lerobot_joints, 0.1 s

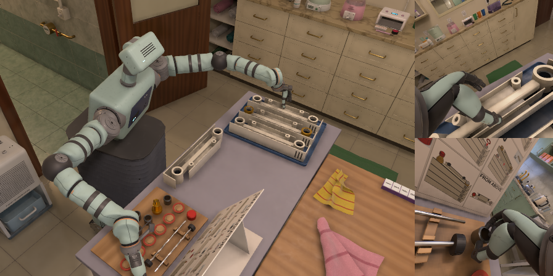R joints 63 111 -69 90 90 -55 79, 489 -643 862, 0 0 -100, 64 -77 0, 16, tips 14 19 91, 14 60 92, 5 36 63. L joints 100 56 -73 52 90 -99 138, 748 380 931, 32 -16 -94, -17 -98 11, 66, tips 13 0 104, 18 -79 105, 3 -79 105. Torso joints 137. Base. Camera 821 -1034 1968, -23 68 -69, 93 36 4
{"right_j1.pos": 63.3, "right_j2.pos": 111.3, "right_j3.pos": -69.5, "right_j4.pos": 90.4, "right_j5.pos": 89.7, "right_j6.pos": -54.8, "right_j7.pos": 78.6, "right_grip.pos": 20, "right_thumb_x.pos": 13.7, "right_thumb_y.pos": 19.3, "right_thumb_z.pos": 91.3, "right_index_x.pos": 13.8, "right_index_y.pos": 59.5, "right_index_z.pos": 92.4, "right_middle_x.pos": 5.0, "right_middle_y.pos": 36.3, "right_middle_z.pos": 62.6, "left_j1.pos": 100.4, "left_j2.pos": 55.9, "left_j3.pos": -73.0, "left_j4.pos": 52.2, "left_j5.pos": 90.5, "left_j6.pos": -98.6, "left_j7.pos": 137.9, "left_grip.pos": 82, "left_thumb_x.pos": 12.9, "left_thumb_y.pos": -0.3, "left_thumb_z.pos": 104.4, "left_index_x.pos": 17.9, "left_index_y.pos": -78.7, "left_index_z.pos": 105.3, "left_middle_x.pos": 3.5, "left_middle_y.pos": -78.6, "left_middle_z.pos": 105.0, "t1.pos": 136.9, "forward.pos": 0.0, "left.pos": 0.0, "turn_left.pos": 0.0}

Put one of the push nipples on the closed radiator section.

{"right_j1.pos": 63.3, "right_j2.pos": 111.3, "right_j3.pos": -69.5, "right_j4.pos": 90.4, "right_j5.pos": 89.7, "right_j6.pos": -54.8, "right_j7.pos": 78.6, "right_grip.pos": 22, "right_thumb_x.pos": 12.7, "right_thumb_y.pos": 15.8, "right_thumb_z.pos": 89.7, "right_index_x.pos": 14.3, "right_index_y.pos": 55.4, "right_index_z.pos": 89.8, "right_middle_x.pos": 4.9, "right_middle_y.pos": 36.2, "right_middle_z.pos": 61.9, "left_j1.pos": 100.4, "left_j2.pos": 55.9, "left_j3.pos": -73.0, "left_j4.pos": 52.2, "left_j5.pos": 90.5, "left_j6.pos": -98.6, "left_j7.pos": 137.9, "left_grip.pos": 82, "left_thumb_x.pos": 13.0, "left_thumb_y.pos": 0.0, "left_thumb_z.pos": 104.3, "left_index_x.pos": 17.6, "left_index_y.pos": -78.3, "left_index_z.pos": 105.7, "left_middle_x.pos": 3.5, "left_middle_y.pos": -78.5, "left_middle_z.pos": 104.7, "t1.pos": 136.8, "forward.pos": -0.1, "left.pos": -0.1, "turn_left.pos": 0.0}
